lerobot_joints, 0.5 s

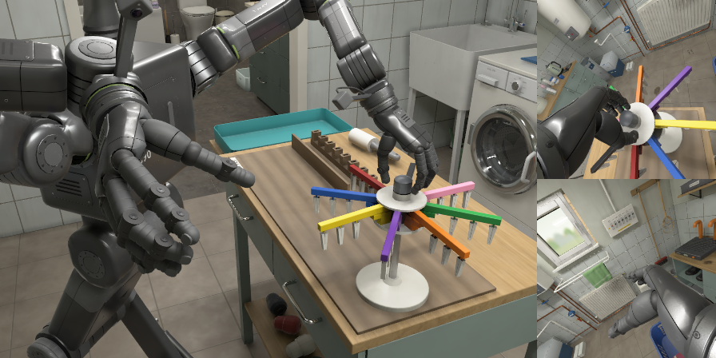R joints 5 124 17 137 -125 80 -11, 421 -378 506, 91 4 -42, 8 -99 8, 96, tips 15 -12 123, 21 106 124, 4 106 125, -13 107 122, -28 104 102. L joints 127 44 -129 114 75 -48 63, 484 174 262, -1 1 -100, -98 21 1, 45, tips 15 -17 124, 22 -77 126, 4 -76 126, -13 -76 121, -27 -78 110. Torso joints 377. Base. Camera 617 -690 724, -38 80 -47, 91 41 -3
{"right_j1.pos": 5.3, "right_j2.pos": 124.4, "right_j3.pos": 17.3, "right_j4.pos": 136.6, "right_j5.pos": -125.0, "right_j6.pos": 80.2, "right_j7.pos": -11.0, "right_grip.pos": 100, "right_thumb_x.pos": 14.9, "right_thumb_y.pos": -12.0, "right_thumb_z.pos": 123.1, "right_index_x.pos": 21.1, "right_index_y.pos": 105.6, "right_index_z.pos": 124.2, "right_middle_x.pos": 3.9, "right_middle_y.pos": 106.3, "right_middle_z.pos": 125.3, "right_ring_x.pos": -12.6, "right_ring_y.pos": 106.7, "right_ring_z.pos": 121.6, "right_little_x.pos": -28.2, "right_little_y.pos": 104.4, "right_little_z.pos": 102.2, "left_j1.pos": 126.5, "left_j2.pos": 44.5, "left_j3.pos": -128.7, "left_j4.pos": 113.7, "left_j5.pos": 75.1, "left_j6.pos": -48.3, "left_j7.pos": 63.0, "left_grip.pos": 46, "left_thumb_x.pos": 15.1, "left_thumb_y.pos": -16.9, "left_thumb_z.pos": 124.5, "left_index_x.pos": 21.6, "left_index_y.pos": -76.9, "left_index_z.pos": 125.9, "left_middle_x.pos": 3.7, "left_middle_y.pos": -76.1, "left_middle_z.pos": 125.5, "left_ring_x.pos": -12.9, "left_ring_y.pos": -76.4, "left_ring_z.pos": 121.2, "left_little_x.pos": -27.2, "left_little_y.pos": -78.4, "left_little_z.pos": 109.5, "t1.pos": 376.9, "forward.pos": 0.0, "left.pos": 0.0, "turn_left.pos": 0.0}

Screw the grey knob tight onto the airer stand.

{"right_j1.pos": 5.1, "right_j2.pos": 124.4, "right_j3.pos": 17.3, "right_j4.pos": 136.6, "right_j5.pos": -125.2, "right_j6.pos": 80.2, "right_j7.pos": -10.9, "right_grip.pos": 100, "right_thumb_x.pos": 14.9, "right_thumb_y.pos": -12.0, "right_thumb_z.pos": 123.1, "right_index_x.pos": 21.1, "right_index_y.pos": 105.6, "right_index_z.pos": 124.2, "right_middle_x.pos": 3.9, "right_middle_y.pos": 106.3, "right_middle_z.pos": 125.3, "right_ring_x.pos": -12.6, "right_ring_y.pos": 106.7, "right_ring_z.pos": 121.6, "right_little_x.pos": -28.2, "right_little_y.pos": 104.3, "right_little_z.pos": 102.2, "left_j1.pos": 120.3, "left_j2.pos": 27.4, "left_j3.pos": -121.5, "left_j4.pos": 105.0, "left_j5.pos": 80.1, "left_j6.pos": -87.1, "left_j7.pos": 122.8, "left_grip.pos": 47, "left_thumb_x.pos": 14.9, "left_thumb_y.pos": -17.0, "left_thumb_z.pos": 124.5, "left_index_x.pos": 21.6, "left_index_y.pos": -77.2, "left_index_z.pos": 125.8, "left_middle_x.pos": 3.7, "left_middle_y.pos": -76.1, "left_middle_z.pos": 125.5, "left_ring_x.pos": -12.9, "left_ring_y.pos": -76.1, "left_ring_z.pos": 121.1, "left_little_x.pos": -27.1, "left_little_y.pos": -78.6, "left_little_z.pos": 109.5, "t1.pos": 377.9, "forward.pos": 0.0, "left.pos": 0.0, "turn_left.pos": 0.0}
